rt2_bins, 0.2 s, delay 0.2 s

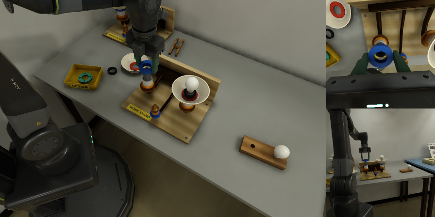R 439 112 181, 0 0 -100, 64 -77 0, 55. Camera 320 -379 661, 20 53 -83, 95 -32 2

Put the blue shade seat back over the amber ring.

0 128 128 123 128 128 128 141
